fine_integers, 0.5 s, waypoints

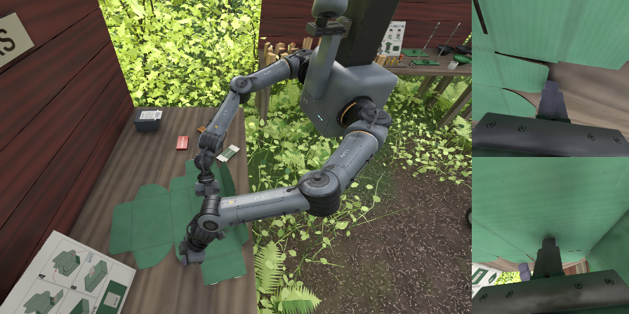R 588 213 21, 5 65 -76, -100 -2 -9, 0. L 700 388 24, 38 2 -92, -2 100 1, 0. Base. Camera 626 721 855, -19 -67 -72, -97 25 2
58797,21286,2085,-18286,17387,5874,0,69976,38845,2432,-182,27519,216,0,0,0,0

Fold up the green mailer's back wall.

58386,21257,902,-18345,17491,5832,40,69870,35390,6492,185,27494,-1532,148,3,27,5
